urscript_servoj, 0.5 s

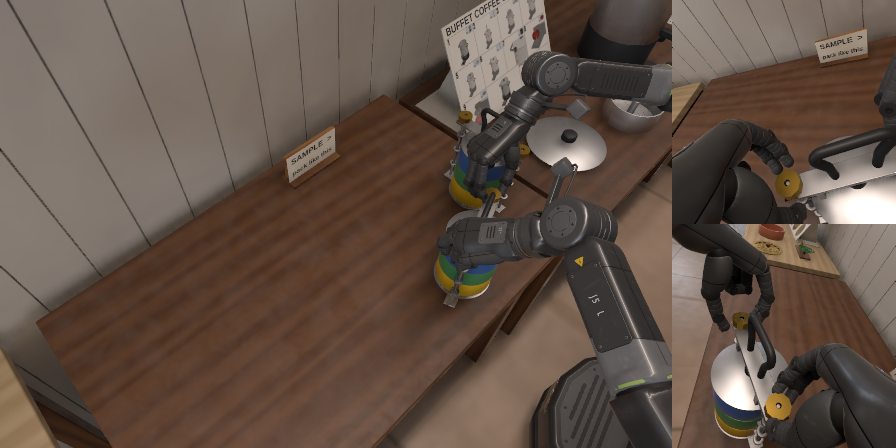R joints 95 -2 -78 32 111 -69 -19, 614 95 188, -29 19 -94, 57 82 -1, 20, tips 15 30 124, 24 66 125, 6 64 125, -10 43 56, -22 42 51. L joints 100 51 -89 99 63 -71 76, 590 237 186, 7 -20 -98, -94 -33 0, 38, tips 15 -20 125, 23 -73 125, 6 -73 125, -10 -41 66, -21 -39 59. Torso joints 249. Base. Camera 507 728 883, 35 -47 -81, -81 -58 -1
servoj([1.6623, -0.0409, -1.3591, 0.5621, 1.9316, -1.1993, -0.3236]) # right
rq_move(201) # right
set_thumb([0.015, 0.030, 0.124]) # right
set_index([0.024, 0.066, 0.125]) # right
set_middle([0.006, 0.064, 0.125]) # right
set_ring([-0.010, 0.043, 0.056]) # right
set_little([-0.022, 0.042, 0.051]) # right
servoj([1.7495, 0.8895, -1.5534, 1.7287, 1.0947, -1.2460, 1.3245]) # left
rq_move(155) # left
set_thumb([0.015, -0.020, 0.125]) # left
set_index([0.023, -0.073, 0.125]) # left
set_middle([0.006, -0.073, 0.125]) # left
set_ring([-0.010, -0.041, 0.066]) # left
set_little([-0.021, -0.039, 0.059]) # left
set_torso([0.249])
set_base([0.000, 0.000, 0.0000])

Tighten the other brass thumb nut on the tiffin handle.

servoj([1.6627, -0.0424, -1.3593, 0.5590, 1.9319, -1.2014, -0.3236]) # right
rq_move(240) # right
set_thumb([0.018, 0.052, 0.117]) # right
set_index([0.022, 0.055, 0.122]) # right
set_middle([0.006, 0.055, 0.122]) # right
set_ring([-0.010, 0.044, 0.055]) # right
set_little([-0.021, 0.042, 0.051]) # right
servoj([1.7489, 0.8895, -1.5538, 1.7273, 1.0947, -1.2443, 1.3204]) # left
rq_move(182) # left
set_thumb([0.015, -0.027, 0.125]) # left
set_index([0.023, -0.069, 0.125]) # left
set_middle([0.006, -0.069, 0.125]) # left
set_ring([-0.010, -0.040, 0.066]) # left
